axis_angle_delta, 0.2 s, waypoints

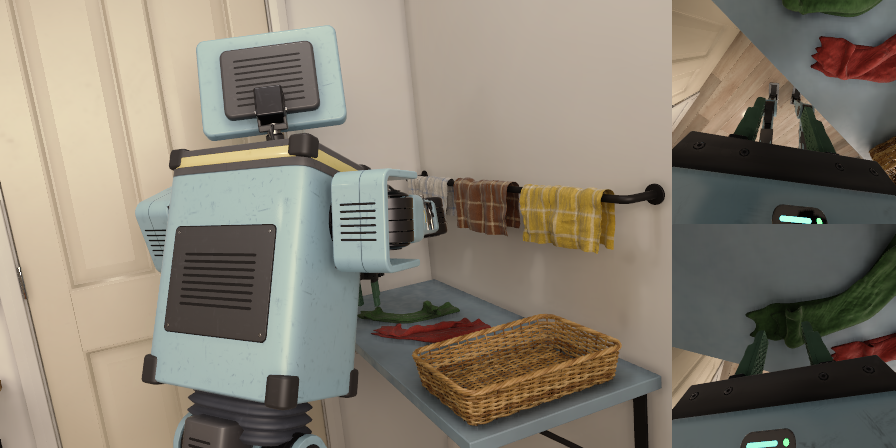R 510 61 845, -1 -6 -100, -4 -100 6, 46. L 347 49 942, 1 0 -100, -12 -99 0, 49. Base. Camera -815 -684 1352, 84 52 -17, 50 -85 -13

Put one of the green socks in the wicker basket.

right position: 0.1 0.1 -0.1; rotation: 0.47 -0.88 -0.09 0.2
left position: 0.0 0.0 0.0
base: 0.0 0.0 0.0
